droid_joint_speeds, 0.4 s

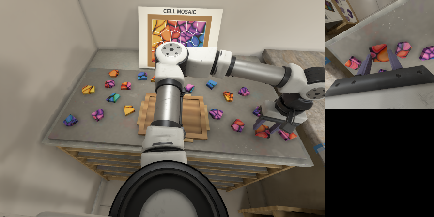R joints -8 98 88 112 82 89 87, 543 -343 70, 0 0 -100, 19 98 0, 45. Torso joints 624. Base. Head 5 53. Camera 244 7 547, 60 6 -80, 9 -100 0

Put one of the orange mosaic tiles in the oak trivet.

[-0.69, 0.03, -0.16, 0.49, -0.10, 0.05, 0.07, 0.64, 0.000, 0.000, 0.000, 0.000, 0.00, 0.00]
